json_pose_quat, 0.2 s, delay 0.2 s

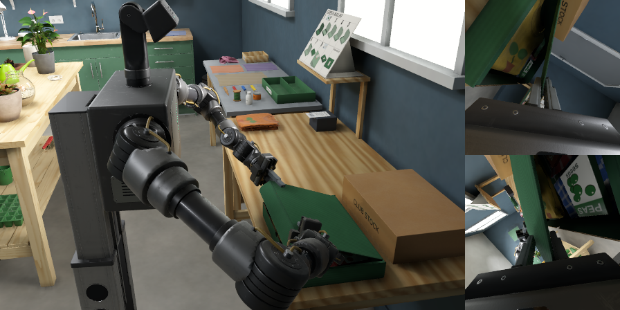R 464 -84 950, 2 93 -37, -30 -35 -89, 31. L 453 182 953, 48 -83 -28, 36 -10 93, 8. Base. Camera 222 -1112 1658, 5 91 -41, 100 -7 -2
{"right": {"position": [0.464, -0.084, 0.950], "rotation": [0.556, -0.817, 0.131, 0.076], "gripper": 0.031}, "left": {"position": [0.453, 0.182, 0.953], "rotation": [0.597, 0.736, 0.309, 0.076], "gripper": 0.008}, "base": [0.000, 0.000, 0.000]}

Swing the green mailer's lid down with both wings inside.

{"right": {"position": [0.465, -0.085, 0.949], "rotation": [0.549, -0.822, 0.135, 0.072], "gripper": 0.052}, "left": {"position": [0.453, 0.183, 0.953], "gripper": 0.034}, "base": [0.000, 0.000, -0.001]}
